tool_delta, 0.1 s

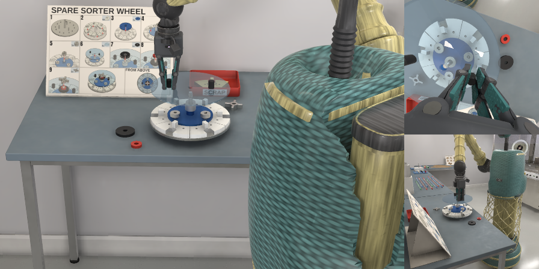R -82 802 1818, 1 100 0, -100 1 0, 14. Base. Camera 958, 1 47 88, 100 -2 0

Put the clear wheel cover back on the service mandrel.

R499498511501500500487 B500500500
